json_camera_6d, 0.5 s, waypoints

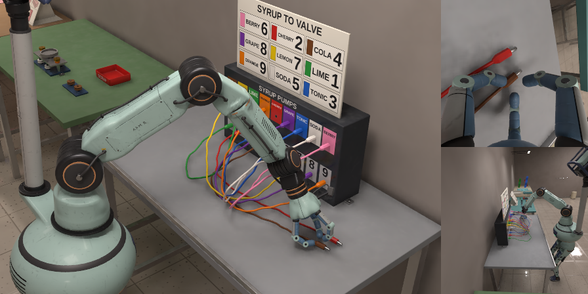R 282 267 1623, 42 89 14, -25 27 -93, 30, tips 0 -23 133, 20 12 133, -20 11 133. Base. Camera 1101, 0 -85 -52
{"arm": {"position": [0.282, 0.267, 1.623], "rotation": [0.870, -0.358, -0.338, -0.250, 0.269, -0.930], "gripper": 0.030, "thumb": [0.000, -0.023, 0.133], "index": [0.020, 0.012, 0.133], "middle": [-0.020, 0.011, 0.133]}, "base": [0.000, 0.000, 0.000]}

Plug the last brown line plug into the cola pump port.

{"arm": {"position": [0.285, 0.281, 1.630], "rotation": [0.870, -0.359, -0.338, -0.250, 0.270, -0.930], "gripper": 0.031, "thumb": [0.000, -0.023, 0.133], "index": [0.020, 0.012, 0.133], "middle": [-0.020, 0.011, 0.133]}, "base": [0.000, 0.000, 0.000]}
